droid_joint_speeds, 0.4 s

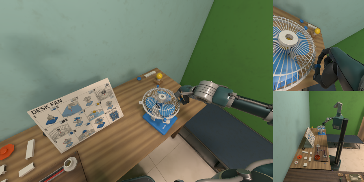R joints 27 85 -46 121 42 -55 58, 460 -355 196, -1 -6 -100, 99 -15 0, 3, tips 18 34 107, 22 60 108, 6 45 62, -10 43 56, -22 41 51. Torso joints 804. Base. Camera 129 -21 723, 65 -12 -75, -19 -98 0

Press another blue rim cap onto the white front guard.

[0.00, 0.00, 0.00, 0.00, 0.00, 0.00, 0.00, 1.00, 0.000, 0.000, 0.000, 0.000, 0.000, 0.000, 0.000, 0.000, 0.000, 0.000, 0.000, 0.000, 0.000, 0.000, 0.000, 0.000, 0.000, 0.000, 0.000]
